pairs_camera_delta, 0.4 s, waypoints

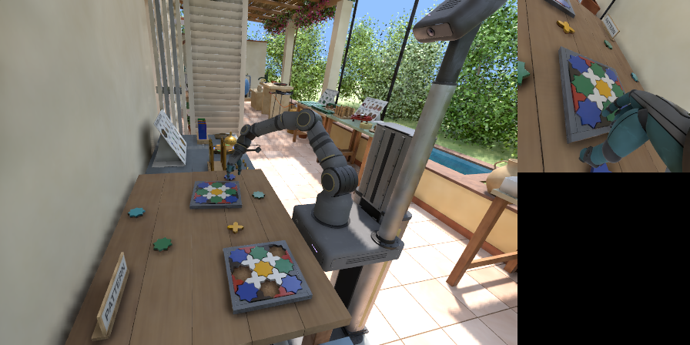R -120 12 1126, -6 90 42, -65 29 -71, 39, tips 13 4 104, 13 74 106, 5 36 62. Base. Camera 561, 7 -90 -43

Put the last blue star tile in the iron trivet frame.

position x=-26 y=-26 z=+64 rotation rx=+0.0 ry=+8.8 rz=+4.2 grip=+1 thumb thumb_x=+0 thumb_y=+0 thumb_z=+0 index index_x=+0 index_y=+1 index_z=+0 middle middle_x=+0 middle_y=+0 middle_z=+0 | base forward=+0 left=+0 turn_left=+0.0
